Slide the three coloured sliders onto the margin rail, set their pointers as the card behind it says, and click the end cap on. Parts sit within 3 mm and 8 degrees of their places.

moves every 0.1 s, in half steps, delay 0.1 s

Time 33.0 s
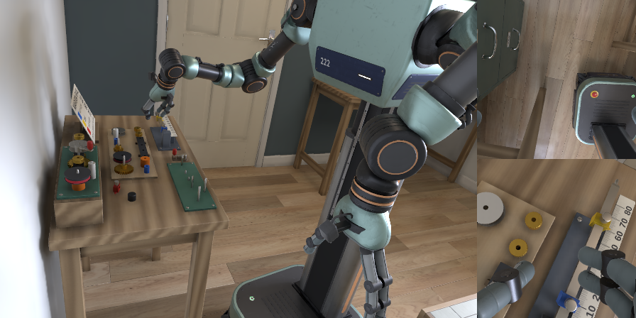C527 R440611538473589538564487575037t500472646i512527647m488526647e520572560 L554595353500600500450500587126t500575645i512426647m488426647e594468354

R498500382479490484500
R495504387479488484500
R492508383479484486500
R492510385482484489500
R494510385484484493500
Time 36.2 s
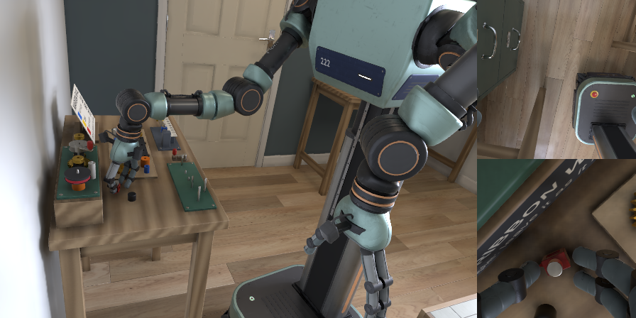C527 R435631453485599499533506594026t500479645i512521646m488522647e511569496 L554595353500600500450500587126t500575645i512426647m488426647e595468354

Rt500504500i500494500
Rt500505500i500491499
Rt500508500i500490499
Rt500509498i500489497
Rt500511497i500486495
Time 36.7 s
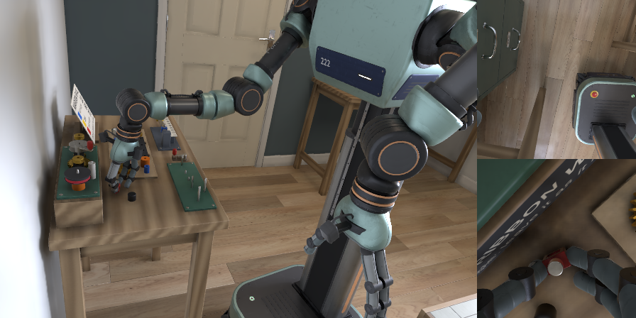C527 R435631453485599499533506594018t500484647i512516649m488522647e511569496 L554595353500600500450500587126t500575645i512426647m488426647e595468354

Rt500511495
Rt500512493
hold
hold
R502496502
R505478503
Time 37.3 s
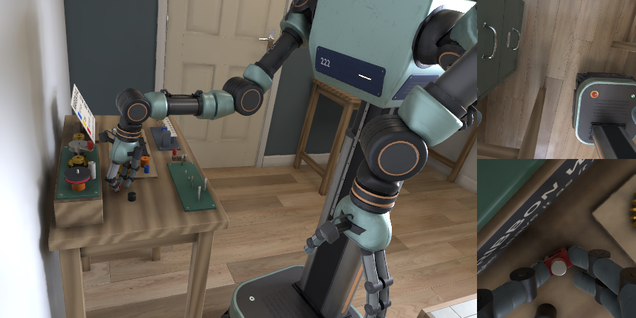C527 R435631453485599499533506594016t500487645i512517649m488522647e511569496 L554595353500600500450500587126t500575645i512426647m488426647e595468354

R507458503500498500500
R508446509500496500500
R506446521502492498500
R498446553503478493500
R490452585504466491500
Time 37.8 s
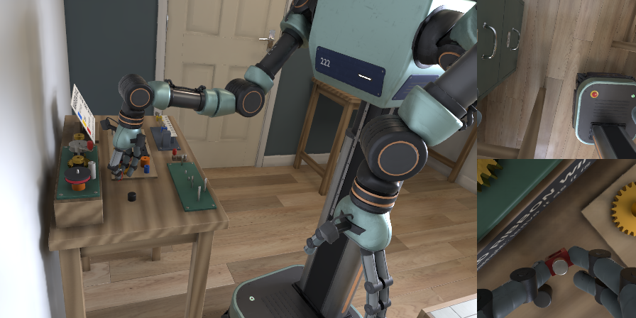C527 R436621455485599499530505595016t500487644i512518649m488522647e513571497 L554595353500600500450500587126t500575645i512426647m488426647e595468354

R482458609506458491500
R478466618506452489500
R476472621506450489500
R476476621505452493500
R474478623503452495500
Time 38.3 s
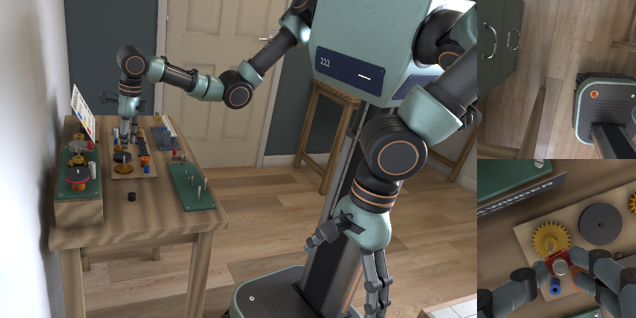C527 R431611483494600500490499599016t500487644i512518649m488522647e504571517 L554595353500600500450500587126t500575645i512426647m488426647e595468354

R473480623503452495500
R472484621504454497500
R471486624504454501500
R470490622505454503500
R472492619503456504500
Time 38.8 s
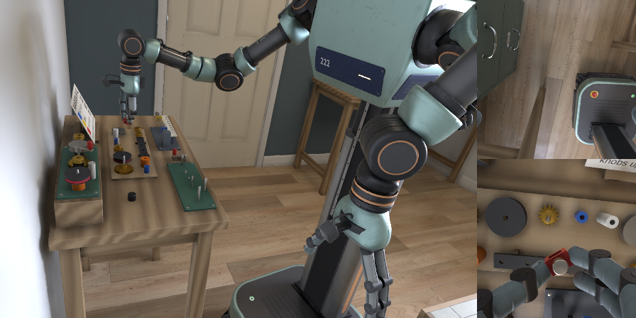C527 R423606517497600502447496585016t500487644i512518649m488522647e499564543 L554595353500600500450500587126t500575645i512426647m488426647e595468354

R476496623503456506500
R480500620503456506500
R485506625501454506500
R493512623499454506500
R508520619496456503500
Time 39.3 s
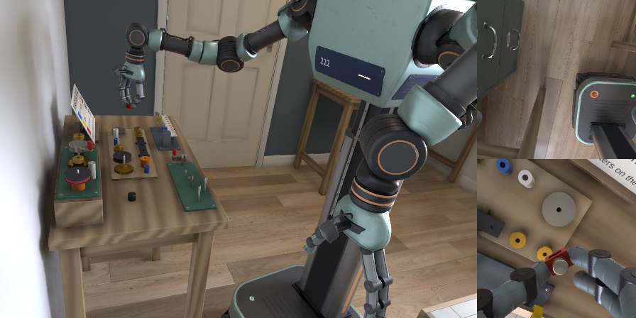C527 R417606550492600502417492555016t500487644i512518649m488522647e500553564 L554595353500600500450500587126t500575645i512426647m488426647e595468354

R522530616494456499500
R539540607489456496500
R553544596487460494500
R555542575486468492500
R550534550489476494500
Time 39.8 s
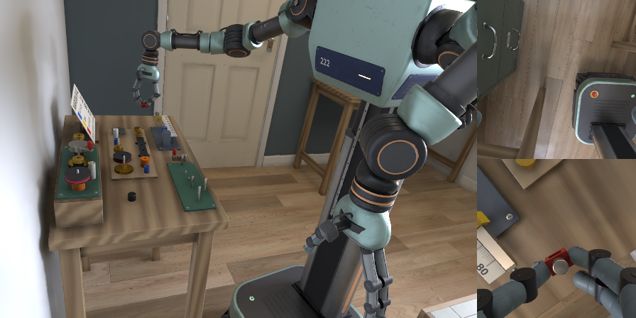C527 R424616580495599490402496519016t500487644i512518649m488522647e505544578 L554595353500600500450500587126t500575645i512426647m488426647e595468354

R535520514493486495500
R523506492497492496500
R512500488
hold
hold
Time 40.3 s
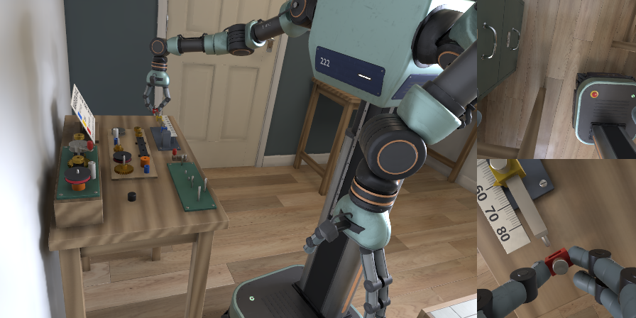C527 R432622585500599483400501506016t500487644i512518649m488522647e507544581 L554595353500600500450500587126t500575645i512426647m488426647e594468354

hold
hold
R504496497
hold
hold
R502496498
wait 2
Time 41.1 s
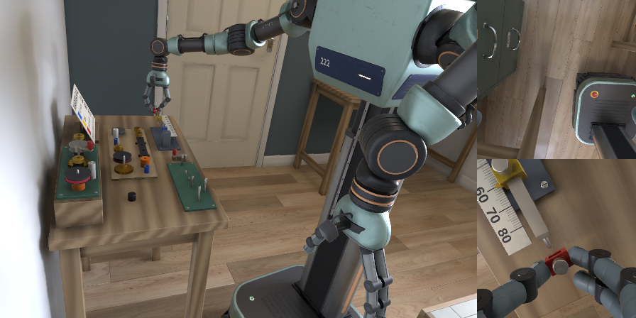C527 R432621585500599484400501506016t500487644i512518649m488522647e508544581 L554595353500600500450500587126t500575645i512426647m488426647e594468354

R507496497497502507500
R512496488494504511500
R515498483495502507500
R512498479
R508496478
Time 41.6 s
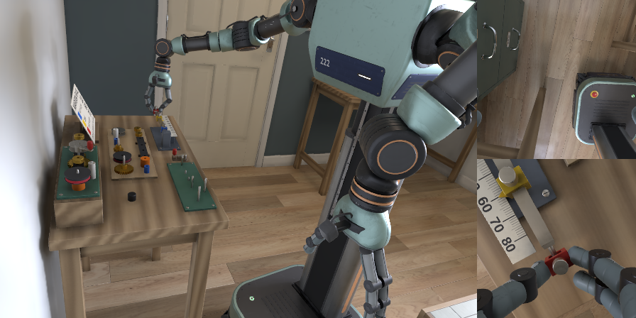C527 R433621583495598481400497508016t500487644i512518649m488522647e512540586 L554595353500600500450500587126t500575645i512426647m488426647e594468354

R510496476
R516498466
R520498455t500498502i500493497
R517498460t500497503i500491496
R513498471t500497503i500490496
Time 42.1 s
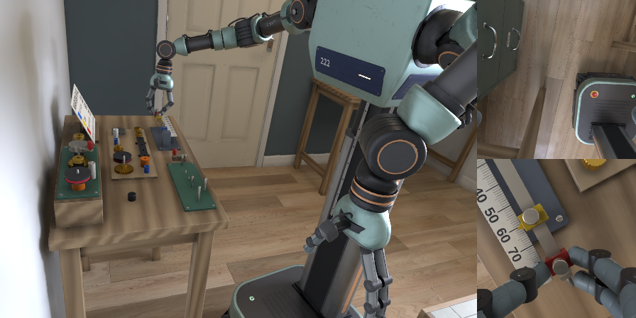C527 R436621574495598481400496508017t500486645i512517649m488523647e514537589 L554595353500600500450500587126t500575645i512426647m488426647e594468354

R510498486i500488495
Rt500504499i500487495
Rt500507497i500486495
hold
Rt500502499i500498500
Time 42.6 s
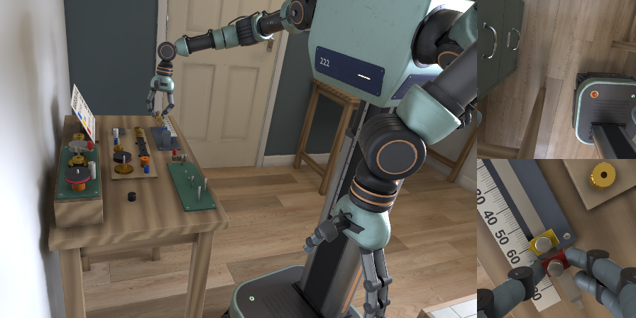C527 R437621570495598481400496508019t500483647i512515647m488523647e515536590 L554595353500600500450500587126t500575645i512426647m488426647e594468354

Rt500501500i500499500
Rt500499501i500500499m500501500
Rt500497500i500501499m500502500
Rt500496500i500502499m500504500
Rt500495500i500503500m500505500
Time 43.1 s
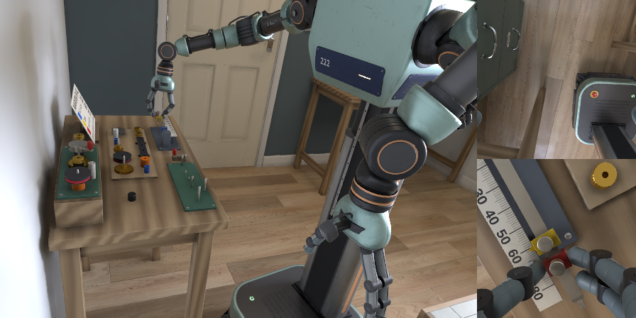C527 R438621570495598481400497507023t500482648i512518647m488525647e515536590 L554595353500600500450500587126t500575645i512426647m488426647e594468354

Rt500493499i500506500m500505500
Rt500496498i500505499m500501499
Ri500502499m500497499
R502488500t500497499i500504500m500500499
R502468500i500503500m500499500
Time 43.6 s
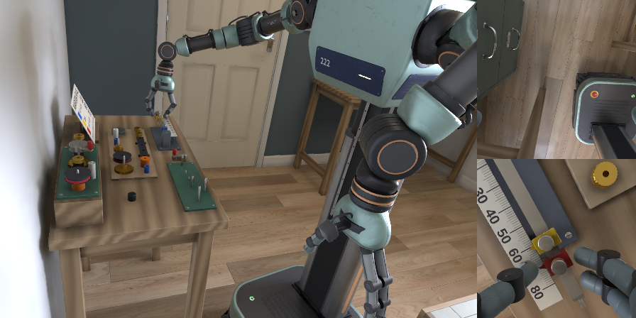C527 R438621570495598481400497508033t500475646i512523647m488527646e515536590 L554595353500600500450500587126t500575645i512426647m488426647e594468354

R504456497500498500500m500499500
R502460489500494500500
R503470471498484500500
R504474446498468498500
R503474420496454499500
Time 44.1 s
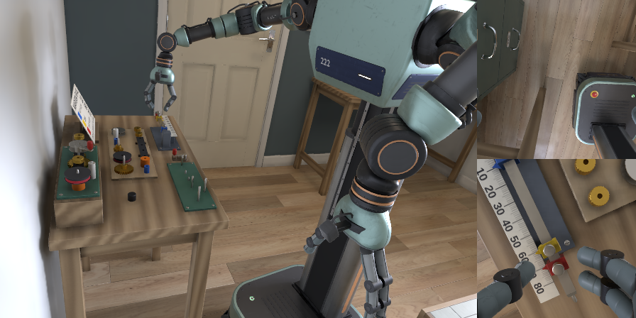C527 R438612566497598480400497498036t500473646i512526647m488526646e513526592 L554595353500600500450500587126t500575645i512426647m488426647e594468354

R503476396494440501500
R502478384495434505500
R504480381493434507500
R503484377492432512500
R504488379493432516500
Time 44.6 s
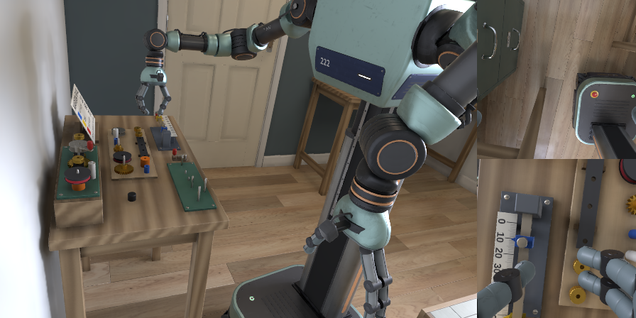C527 R438607536507597476418492444036t500473646i512526647m488526646e510547580 L554595353500600500450500587126t500575645i512426647m488426647e594468354

R506494381494434520500
R507500378495434525500
R508504380498436531500
R510508380502436532500
R512510380506436531500
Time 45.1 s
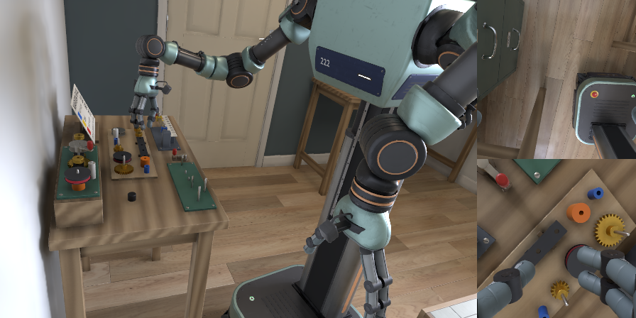C527 R439607503500597475471476407036t500473646i512526647m488526646e508566556 L554595353500600500450500587126t500575645i512426647m488426647e594468354

R513512384508438529500
R514514383509438527500
R518514381511438524500
R518514383514440520500
R519516384516438517500
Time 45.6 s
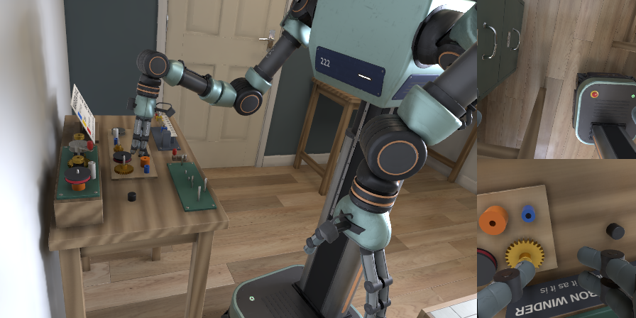C527 R442611470489597480533485407036t500473646i512526647m488526646e514578522 L554595353500600500450500587126t500575645i512426647m488426647e594468354

R516518393513442516500
R516522412510452512500
R512526443508468509500
R505530473505484505500
R501526494
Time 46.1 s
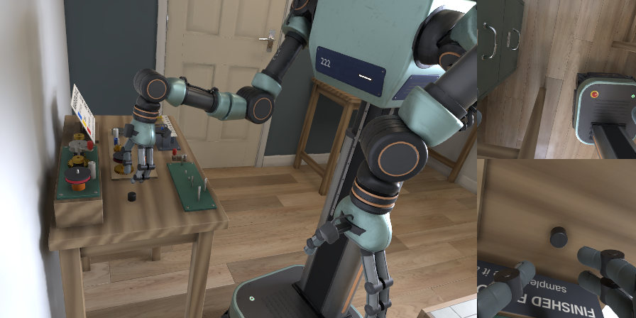C527 R446618446486598485570500429036t500473646i512526647m488526646e521575497 L554595353500600500450500587126t500575645i512426647m488426647e595468354

R500512502
hold
hold
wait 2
R501498504
R499500506
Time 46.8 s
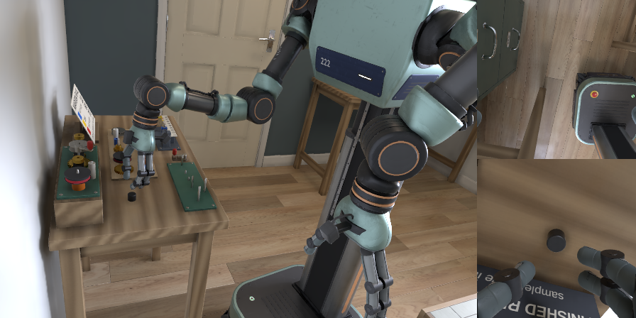C527 R446620445485598486571500429036t500473646i512526647m488526646e521575496 L554595353500600500450500587126t500575645i512426647m488426647e595468354

hold
hold
hold
R500514502
R500530502
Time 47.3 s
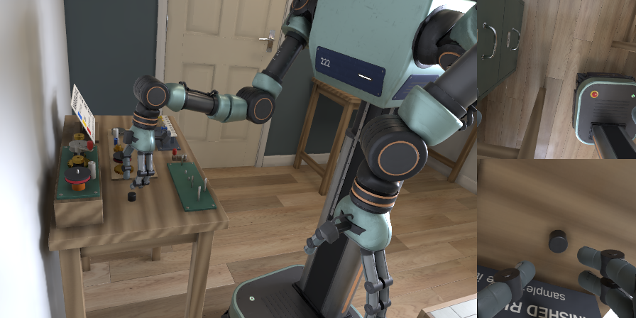C527 R446621446485598486571500429036t500473646i512526647m488526646e521575496 L554595353500600500450500587126t500575645i512426647m488426647e595468354

R500540502
R500540502
R500530502
R502520502
R502510502
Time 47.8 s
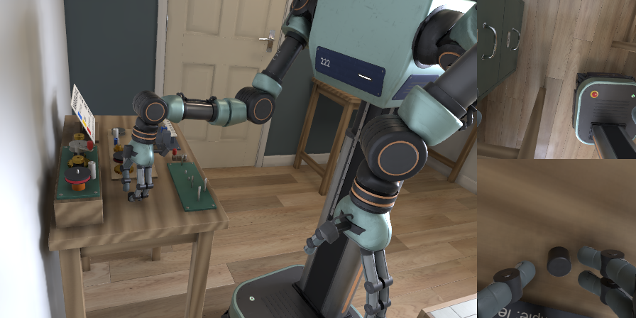C527 R445631446485598486571500429036t500473646i512526647m488526646e521576497 L554595353500600500450500587126t500575645i512426647m488426647e595468354

hold
hold
Rt500505500i500496500m500496500
Rt500506500i500495500
Rm500496500
R501498504t500506500i500495500m500496500
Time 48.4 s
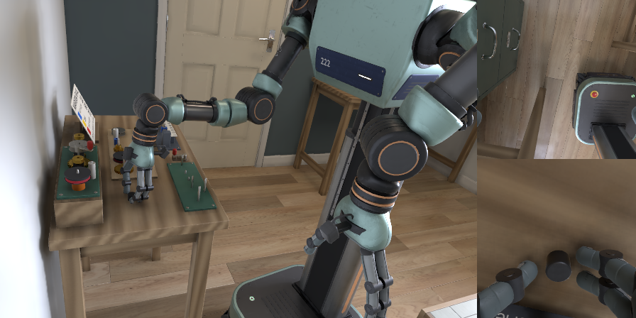C527 R446632446485598486571500429031t500476646i512524647m488524646e521576497 L554595353500600500450500587126t500575645i512426647m488426647e595468354

Rt500506500i500495500m500496500
Rt500506500i500495500m500496500
Rt500506500i500495500m500496500
Rt500506500i500495500m500496500
Rt500501500i500499500m500496501
